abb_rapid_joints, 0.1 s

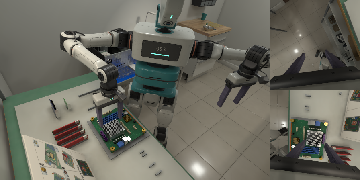R joints 102 40 -100 98 -81 85 12, 479 -176 117, 2 2 -100, 70 -71 0, 85. L joints 121 87 -96 128 107 -108 -110, 300 369 198, 0 0 -100, 45 -89 0, 90. Torso joints 367. Base. Camera 950 -13 703, -77 -10 -63, -18 98 7
T_ROB_R: MoveAbsJ [102.1,39.5,-100.2,97.9,-81.2,85.0,12.5], vmax, fine, tool0;
T_ROB_R: g_MoveTo 85.3;
T_ROB_L: MoveAbsJ [120.9,87.2,-96.2,128.2,106.9,-108.2,-109.7], vmax, fine, tool0;
T_ROB_L: g_MoveTo 89.5;
Set_torso [367.3];
Set_base [0.0,0.0,0.0];

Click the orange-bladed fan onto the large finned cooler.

T_ROB_R: MoveAbsJ [102.2,39.8,-100.2,98.1,-81.2,85.0,12.5], vmax, fine, tool0;
T_ROB_L: MoveAbsJ [120.9,86.9,-96.2,128.2,106.8,-108.1,-109.6], vmax, fine, tool0;
Set_base [0.0,0.0,-4.7];
